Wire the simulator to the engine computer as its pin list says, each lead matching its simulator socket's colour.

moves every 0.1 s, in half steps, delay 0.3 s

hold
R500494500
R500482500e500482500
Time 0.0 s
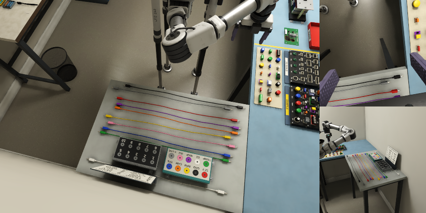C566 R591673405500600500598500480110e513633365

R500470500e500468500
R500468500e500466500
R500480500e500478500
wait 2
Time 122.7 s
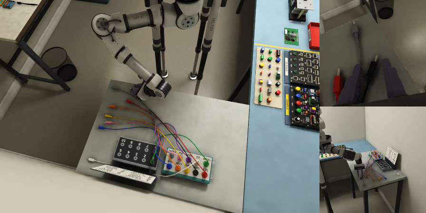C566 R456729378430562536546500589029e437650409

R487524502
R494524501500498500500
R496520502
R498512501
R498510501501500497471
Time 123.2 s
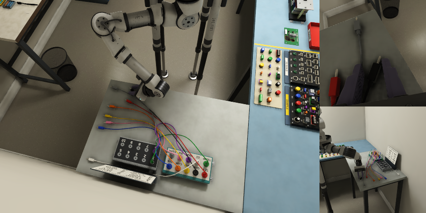C566 R453734379428562532541500591029e438647407

hold
hold
hold
hold
hold
hold
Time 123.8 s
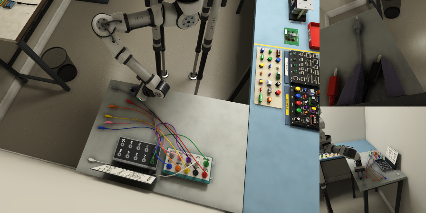C566 R452734378427561531540502592021e438648407

hold
hold
R504504503501502493500
R504494496499504489500
R506478481493506481500
R508462462485506479500
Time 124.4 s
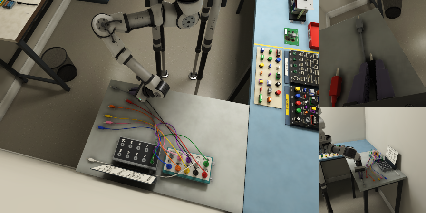C566 R452734378427561530540502592011e438648407

R510454444480508474500
R513456424478508469500
R516458402473510464500
R518460390471510461500
R521460386470510459500
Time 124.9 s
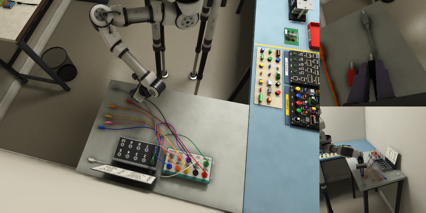C566 R454727371439574528545504589011e437642414

R520462385469510460500
R520470385469512460500
R522480384469512460500
R523494381468512458500
R523506381468512458500
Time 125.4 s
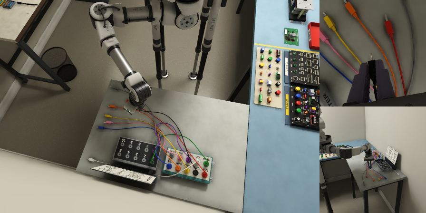C566 R459716343471595510555508583011e437644416

R523514381467512456500
R524518383467512456500
R524518387469512457500e518584464
R526516395471510461500
R529518416475508468500
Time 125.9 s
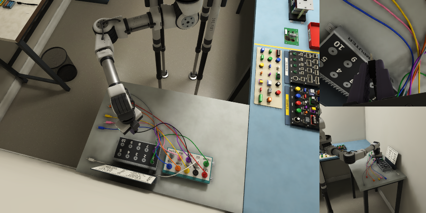C566 R464714311509598482567507574011e437659408

R531516437478508475500
R528512461487506482500
R519510479492504488500
hold
hold
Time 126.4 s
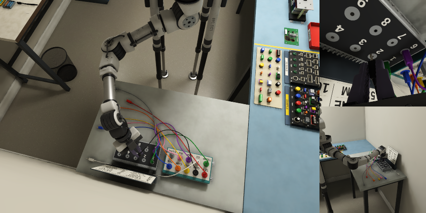C566 R471717287536583458575501567011e442677400

hold
hold
R502504499
R502508499
R502510499
R502510499
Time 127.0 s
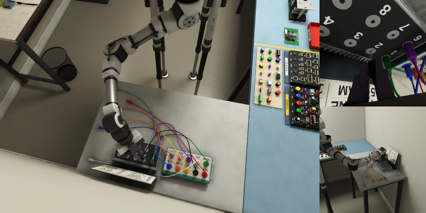C566 R473718284539580454576500565011e443680400

R500510500
R501508502
hold
hold
hold
